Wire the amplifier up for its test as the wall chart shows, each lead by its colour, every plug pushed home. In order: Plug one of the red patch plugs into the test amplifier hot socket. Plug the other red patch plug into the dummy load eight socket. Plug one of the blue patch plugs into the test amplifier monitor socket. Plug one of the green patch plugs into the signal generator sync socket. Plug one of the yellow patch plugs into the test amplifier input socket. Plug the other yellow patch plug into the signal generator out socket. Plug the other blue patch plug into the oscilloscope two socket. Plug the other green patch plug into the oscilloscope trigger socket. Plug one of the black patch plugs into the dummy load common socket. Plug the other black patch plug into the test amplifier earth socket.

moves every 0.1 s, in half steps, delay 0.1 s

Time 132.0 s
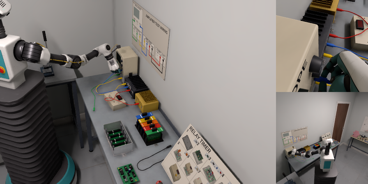C535 R473776709536584541530531410000t515537605i518558607m507545563r490543556l478542551e394726654

R496496496
R496492496t501497501i500503500
R494482494t501500500i500501500
R489466485t500494501i499506500m500499502r500499501l500499501
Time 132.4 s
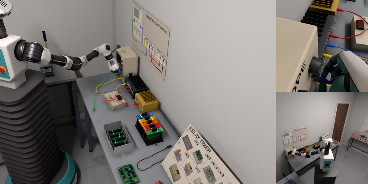C535 R473776709536584541530531410002t515535605i518560608m507545563r490543556l478542551e393729653

R482452477498498498500t501494501m500499505r500499504l500500503
R468448466496492494500m500500506l501498505
R459452457493482489500m500500506r500499507l501499503
R454468447489472483500t501499500m500500506l501498504
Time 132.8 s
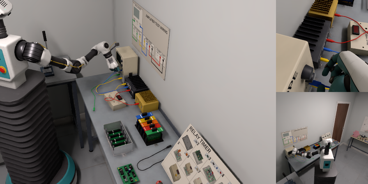C535 R470769705536584541532530410011t516529606i517565608m507544567r490542559l478541554e393734648

R454484441487464481500m500499505r500499505
R451498432485456481500r500500502l501499503
R449502424483452483500r500500501
R448500416481450487500
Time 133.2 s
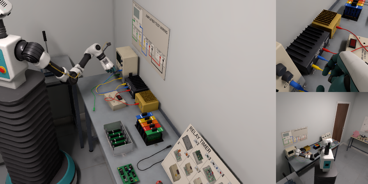C535 R462765694536583543554518418011t517528606i517566608m507544573r490540565l479539558e388748632

R452494412478452493500
R456488407476454498500
R461486403472454504500
R464488405467456508500
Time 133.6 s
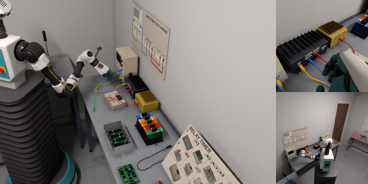C535 R452765677528587541579504438011t517528606i517566608m507544574r490541566l479539559e387756607

R468494410461458511500
R471504420459464511500
R475512428459466511500
R475524432457468511500
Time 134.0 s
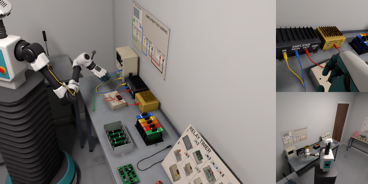C535 R446765661514595528592498460011t517528606i517566608m507544574r490541566l479539559e397750584

R473534430455468511500
R471542428455472509500
R471546426458474505500
R467552420460478503500
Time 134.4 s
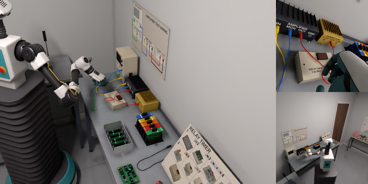C535 R441772644503600498599496484011t517528606i517566608m507544574r490541566l479539559e402742571

R466556415460480501500
R466556417462484499500
R469552424466488498500
R474540440474492498500
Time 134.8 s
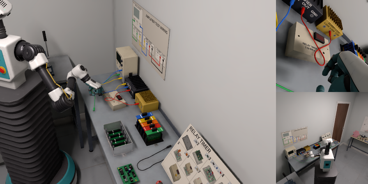C535 R435782626504596472600495499011t517528606i517566608m507544574r490541566l479539559e393744561

R483528459482494499500
R491514479490496499500
R496504494
hold
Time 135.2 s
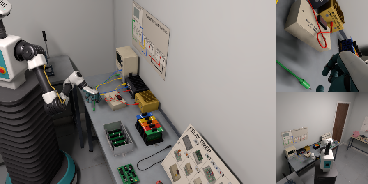C535 R431788617506592461600495504011t517528606i517566608m507544574r490541566l479539559e384745557

hold
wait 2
R498498506
hold
R500500506
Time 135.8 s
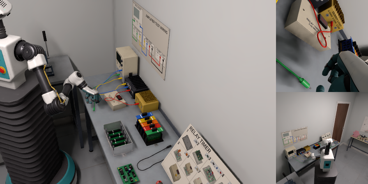C535 R431788616507591460600495504011t517528606i517566608m507544574r490541566l479539559e384746557

hold
hold
hold
R498500506492500499500t500502500i500499500
R497504508484500499500t501504499i501496499m500500499r500500499l500501499
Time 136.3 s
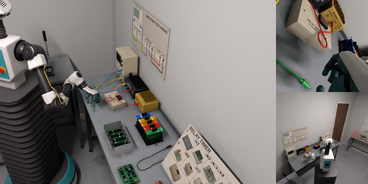C535 R431789617507591460600495504011t517528606i517566608m507544574r490541566l479539559e384746557

R497510512474500498500t500501499i500499499m500500501r500499500l500501501
R495516512466500498500t501503499i501497499m500500499r500500499l500501500
R495520514462500497500t500499500i500499500m500500501r500500501l500500501
R495522512462502497500t500502499i500497499m500500499r500500499l500500499
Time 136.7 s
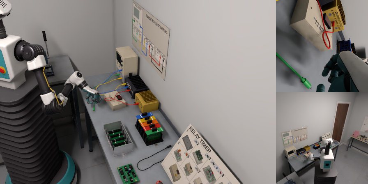C535 R431790617507586449600495505008t517531606i518564607m507544574r490540565l479539559e376754567

R498532504472500498500t500499501i500501501m500500501r500500501l500500501
R498540496484500499500i500501501
R501542490
R499536492498500500500
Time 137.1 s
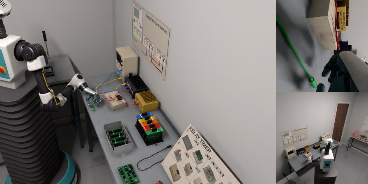C535 R431796618508572431600495506007t518531606i518563607m507543574r490540566l479539559e370759577

R498526494
R498516498t500505500i500495500
hold
hold
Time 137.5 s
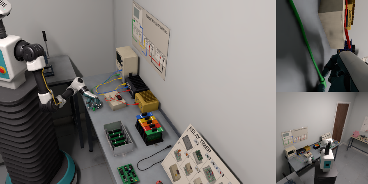C535 R431802616508572431600495506007t516531606i518563608m507544574r490540566l479540560e369759577

Ri500495500
R498506500
Rt501497500i500499500
Rt501500499i500498499m500500499r500500499l500500499
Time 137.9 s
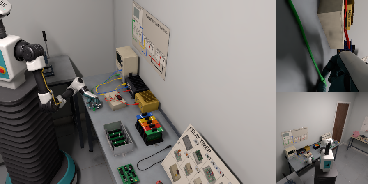C535 R431801616508572431600494506001t516535606i518560608m507544574r490540566l479540560e369759577

Rt502503498i501495497m500500497r500500497l500500497
Rt502505498i501494497l501500497
R496500502m500500497r500500497
R496492502i501494498m500500497r500500497l501501498
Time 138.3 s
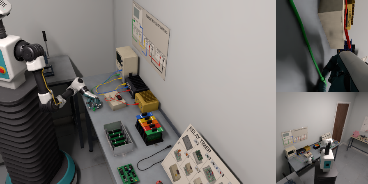C535 R431802616508572431600494506001t517535605i518559606m507544571r490540563l479540557e369759577

R498478502m500500497l501500498
R500460506500498500500t501504499i501495499m500500497r500500497l500500498
R503440520500492502500t500502499i500497499m500500497r500500497l500500498
R503428538500484506500t500501499i500498499m500500497l500500498
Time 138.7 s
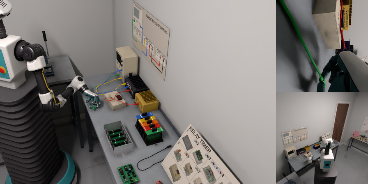C535 R431797617508572431600495507001t518535606i519558607m507544568r490540560l479540555e370759576

R508420565499472510500m500501498r500501499l500501498
R512420581497464512500t500503499i501497499l500501499
R516422589497462512500r499502500
R516424587497464512500
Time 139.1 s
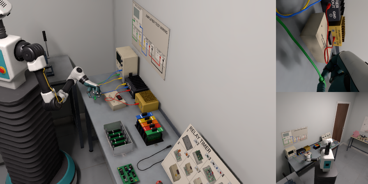C535 R433783629517572433597501525002t518534606i519558607m507545565r490541559l479541553e373760581

R518422587497464512500
R520420588497462510500
R522416590497460510500
R522416590497458510500
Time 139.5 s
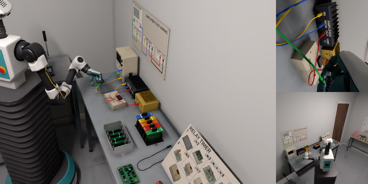C535 R437770644525572436589508545002t518535606i519558607m507545565r490542559l478541553e377760595

R520418588497458508500
R518424583498458506500t500504499i500497499
R516428587498454506500t500505498i500496498r500500499
R516436591498452506500i500495498m500500499r500501498l500500499
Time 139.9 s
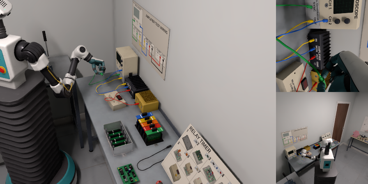C535 R443753663540573445570515570001t517535606i519558608m507545565r490542559l478541553e382757611

R514450595500450506500t500506497m500500498l500501499
R511468597502448504500i501494497r500501498l500501499
R509490599502446502500t501507497
R507508603504446502500i501493497l500500499
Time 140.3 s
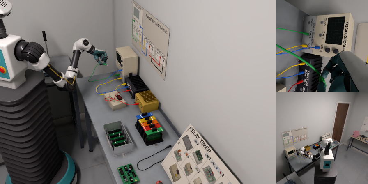C535 R446745682553574460543517589001t517535606i518558608m507545563r490543557l478542551e385753624

R505528605506446500500
R505542603508448499500
R505554597508450499500
R506558593510454499500
